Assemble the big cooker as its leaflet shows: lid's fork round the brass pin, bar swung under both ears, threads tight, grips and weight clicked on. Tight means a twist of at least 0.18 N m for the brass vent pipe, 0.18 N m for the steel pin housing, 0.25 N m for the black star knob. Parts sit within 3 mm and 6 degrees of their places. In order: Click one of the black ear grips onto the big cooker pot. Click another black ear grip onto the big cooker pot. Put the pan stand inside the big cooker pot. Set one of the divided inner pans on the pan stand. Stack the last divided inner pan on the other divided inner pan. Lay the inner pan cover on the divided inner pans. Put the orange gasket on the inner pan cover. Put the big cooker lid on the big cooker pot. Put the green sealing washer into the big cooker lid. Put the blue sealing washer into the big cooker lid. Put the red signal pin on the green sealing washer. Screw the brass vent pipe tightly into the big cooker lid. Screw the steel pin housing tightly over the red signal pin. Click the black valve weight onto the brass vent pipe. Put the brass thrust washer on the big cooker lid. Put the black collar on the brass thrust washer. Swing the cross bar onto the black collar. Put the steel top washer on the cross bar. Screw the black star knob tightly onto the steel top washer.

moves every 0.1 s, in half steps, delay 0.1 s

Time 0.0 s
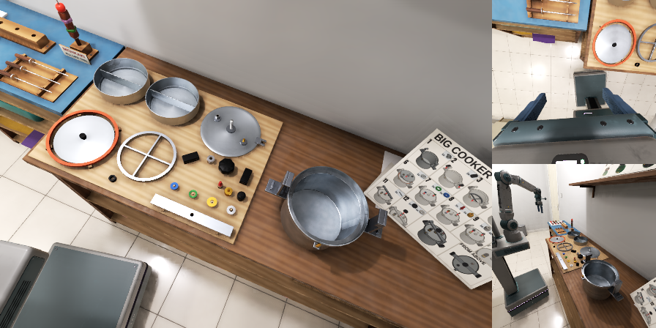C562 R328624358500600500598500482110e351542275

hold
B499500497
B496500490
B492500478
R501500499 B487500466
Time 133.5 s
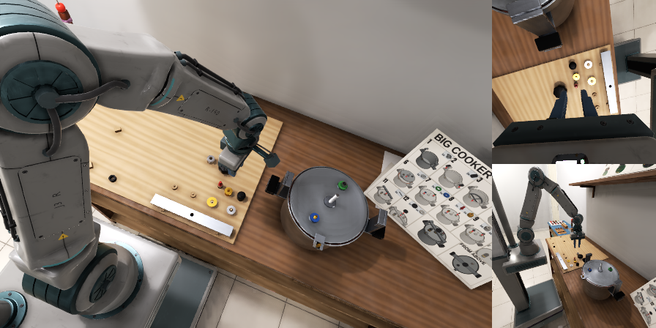C562 R508669333501600500441500419026e456549297

R456586526501514501503
R478592514
R491586505500502500495
R499564501
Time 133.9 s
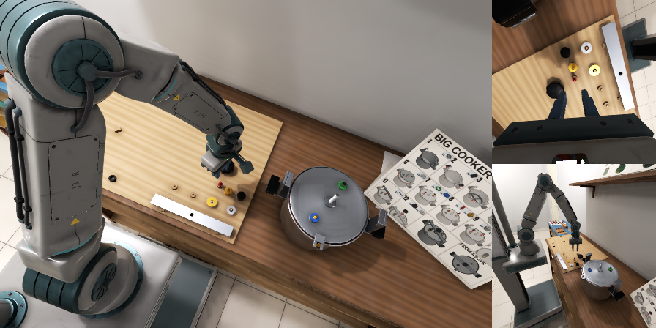C562 R502687336500600500436500423027e460556309

R500540500
R500516500
hold
R500500500
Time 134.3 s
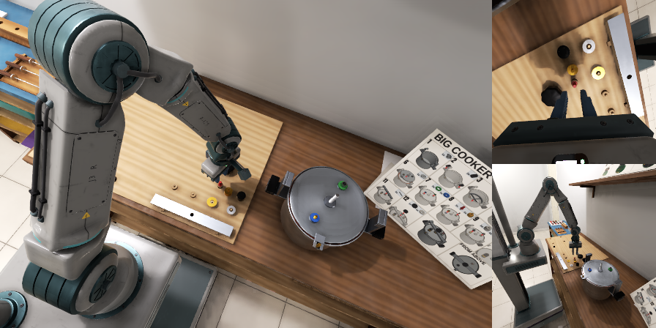C562 R502693336500600500436500424024e463558312

hold
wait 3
R502514496
R505530493
R505544493
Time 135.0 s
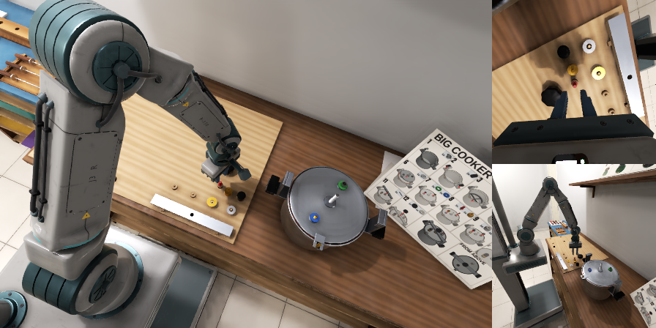C562 R502695336500600500436500423024e465560313

R502548496
R500540497
R500526500
R500512500
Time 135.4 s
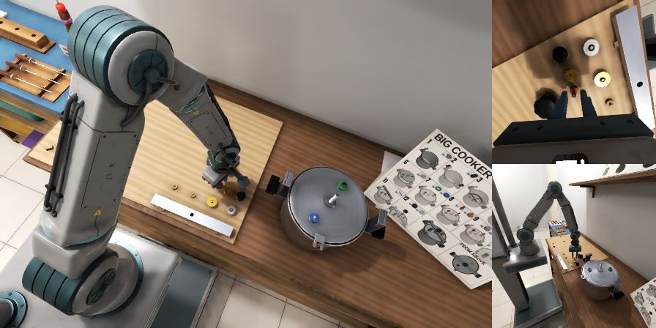C562 R503703335500600500436500424024e471565317

hold
R500500500
R500500500500500500476
hold
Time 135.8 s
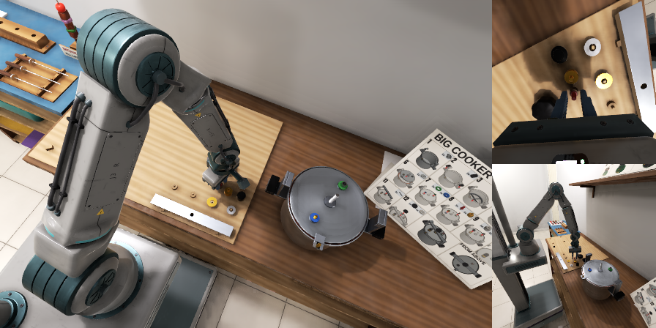C562 R502704335500600500436500424023e471565317

R500500500
hold
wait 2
R500476500
R500450500
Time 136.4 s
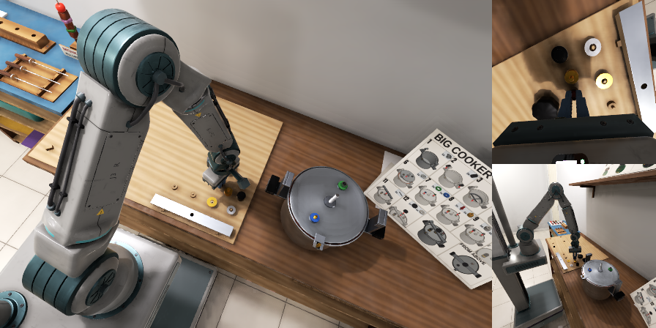C562 R502704335500600500436500424007e470564316

R500426500
R500416500
R500408500
R500408500
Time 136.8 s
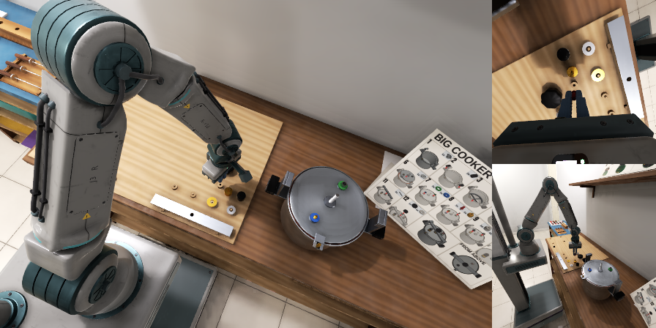C562 R503688335500600500436500424007e460555307

R499408499
R501408499
R508410500
R520414498499496501500
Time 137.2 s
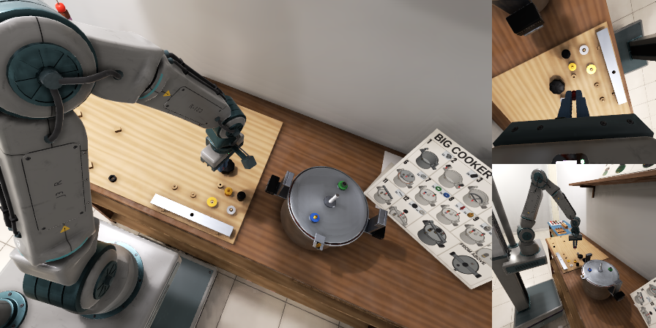C562 R503668335500600500436500423007e452547295

R544424495500486500500
R570438491500474500500
R591462488500464500500
R605486489500460500500
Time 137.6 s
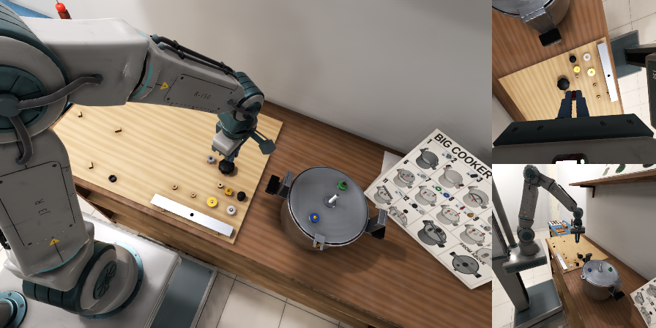C562 R514653334500600500446500416007e455546291

R610500487500460500500
R611504486500460500500
R611504486500460500500
R611504486501460499500
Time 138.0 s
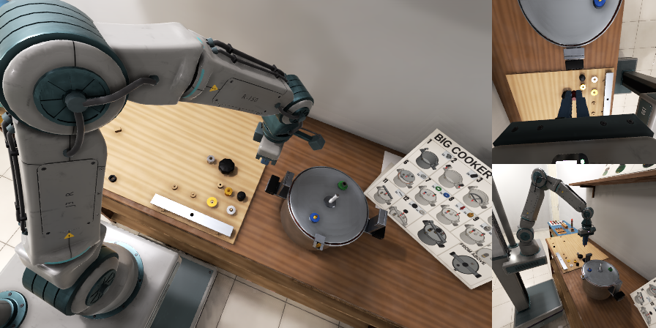C562 R537653331500600500473500404007e469553299

R611504486501460499500
R611504486501460499500
R611504486501460499500
R608506486500460500500
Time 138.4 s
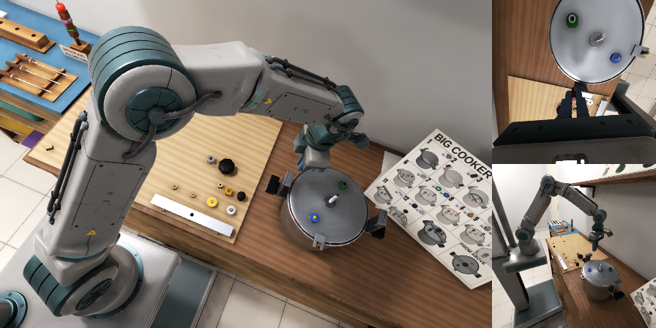C562 R560654328500600500502500400007e486562301

R604506487500460500500
R597506488501462499500
R583508490501468499500
R564510491500476497500
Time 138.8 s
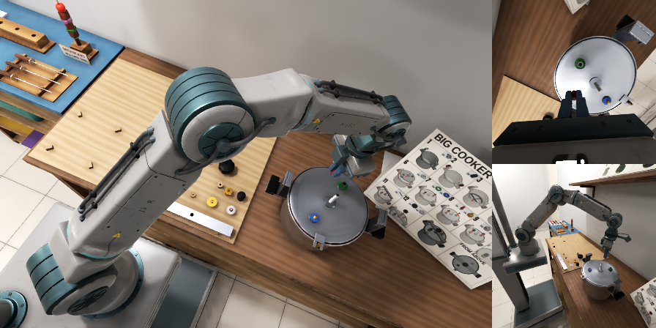C562 R581655325499600500530500405007e502575300

R543514494500486497500
R524514497
R510510499
R503504500500500500500
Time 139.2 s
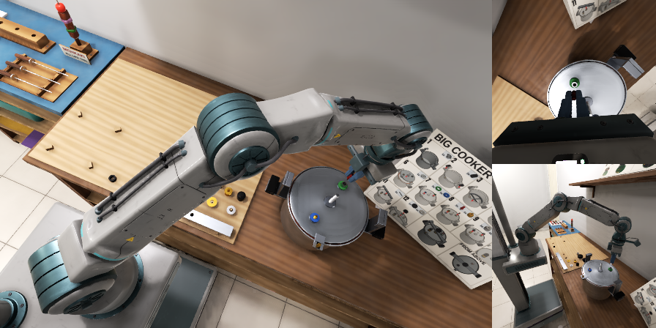C562 R590658324500600500538500408007e507580300

R500500500
hold
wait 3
R500510500
R500520500
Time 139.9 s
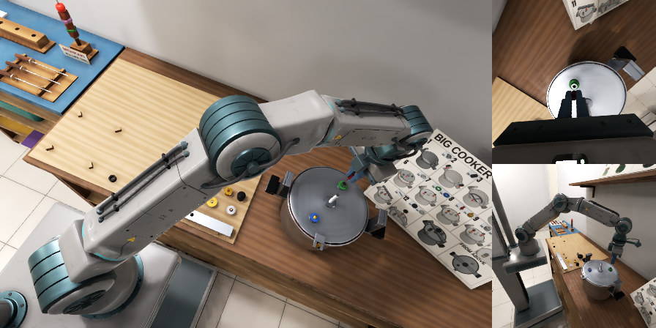C562 R590658324500600500538500408007e507581300

R500526500
R500524500
R500520500
R500514500
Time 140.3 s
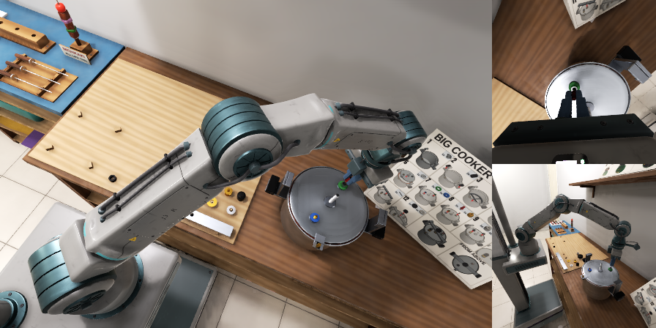C562 R590663324500600500538500408007e508582300

R501508499
hold
R500500500
hold
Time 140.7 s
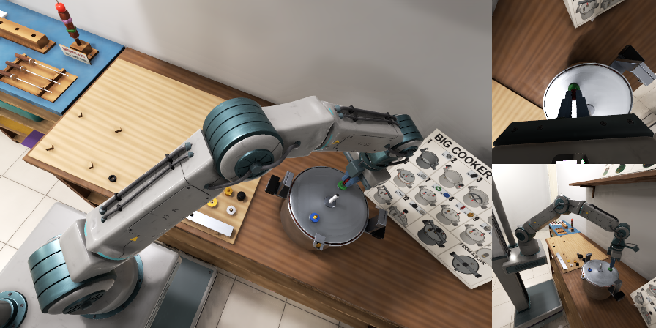C562 R590665324500600500538500408007e508582300

hold
R500506500
R500510500
R500512500
R500510500
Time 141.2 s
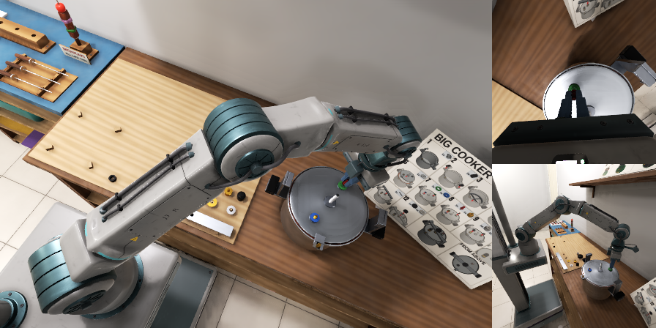C562 R590666324500600500538500408007e508583301

hold
hold
hold
R500500500500500500514
hold
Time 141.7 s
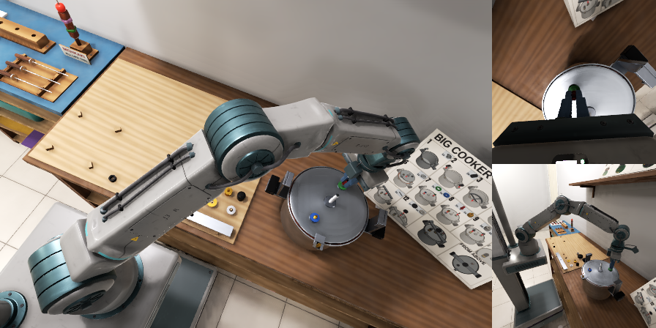C562 R590667324500600500538500408009e509583301

hold
hold
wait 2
R494476500
R487452501500498500503
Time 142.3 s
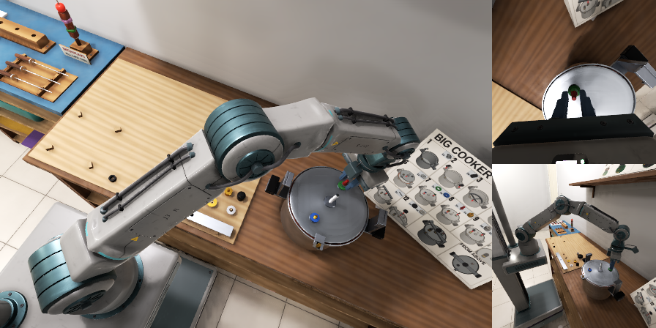C562 R590666324500600500538500408021e508582301

R464444502500482500500
R442454504500464500505
R420470507500444500500
R406486509500428500506
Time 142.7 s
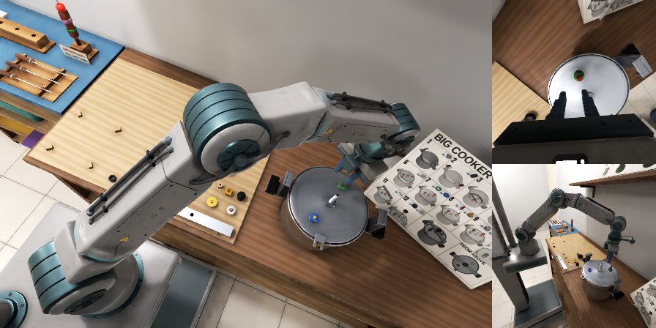C562 R579656325500600500559500419029e499571298

R396498510499422501500
R390502510499422501505
R388504510500422500500
R389504508501422501500
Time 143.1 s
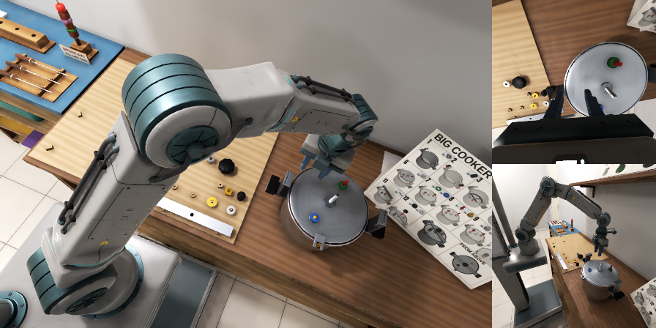C562 R556656327501600500593499464041e485558292

R388506510500422503500
R388506510499422501500
R388506510500422500500
R390506510500424500500
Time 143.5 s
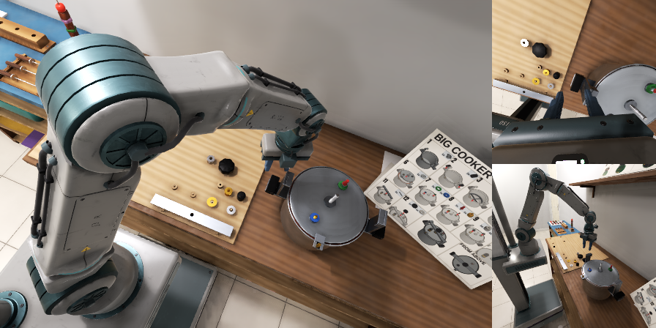C562 R532658329501600500598499521041e473550286

R399516507499422501500
R409530506499424501500
R427554506501444501500
R443574505501468501500
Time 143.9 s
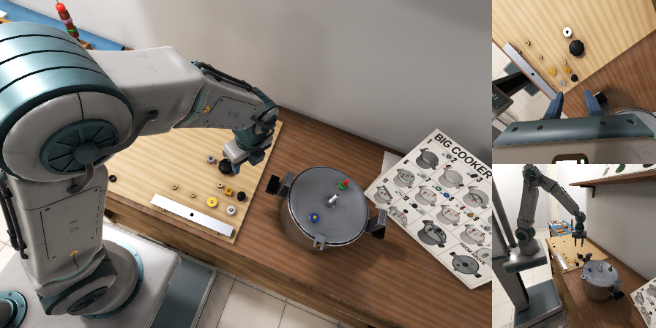C562 R513664331501600500575499566041e467547284

R466594504499486501500
R486604502
R497604500
R499594499
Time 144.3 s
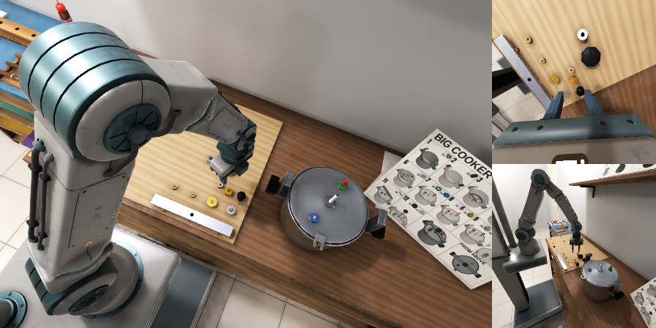C562 R509685331500600499571501571041e476554293

R499568499
R500542500
R501518499501500499500
hold
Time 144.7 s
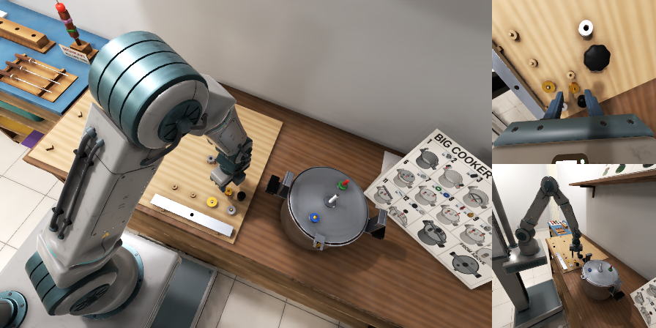C562 R509696331500600500571500571041e482559299

hold
hold
hold
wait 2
R501516499
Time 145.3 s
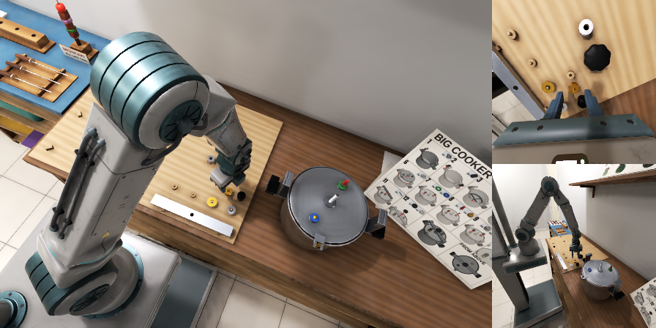C562 R509695331500600500571500571041e482559299

R504534496
R504550496
R503552497
R500542497
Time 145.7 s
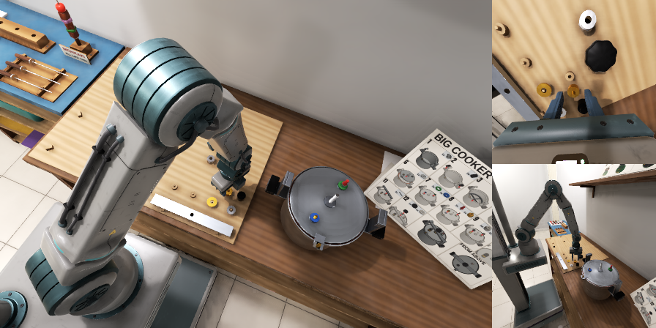C562 R509705330500600500571500571041e487565304

R500528500
R500514500
hold
hold
